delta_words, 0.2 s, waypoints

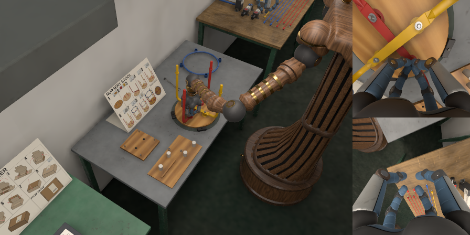R 655 1191 2082, 0 100 0, 13 0 99, 40, tips 0 -30 179, 30 0 179, 0 30 179, -29 0 178. L 102 1520 1365, 0 100 0, 90 0 -43, 6, tips 0 13 179, 13 -1 179, 0 -13 179, -13 0 179. Base. Camera 1579, 1 75 66, 100 -1 0

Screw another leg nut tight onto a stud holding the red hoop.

R right 0 open 1i500500500m500500500r500500500 L right 1 down 4 cw 25 close 6t500496498i495502499m500505497r502500499 B500500500
